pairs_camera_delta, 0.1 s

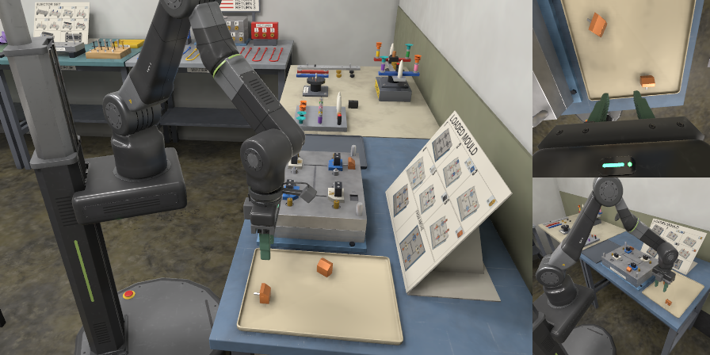R 2 148 947, 2 87 50, -15 50 -86, 44. Base. Camera 687, -2 -87 -49

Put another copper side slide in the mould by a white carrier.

position x=-2 y=+41 z=-25 rotation rx=-0.4 ry=+0.0 rz=+0.0 | base forward=+0 left=+0 turn_left=+0.0
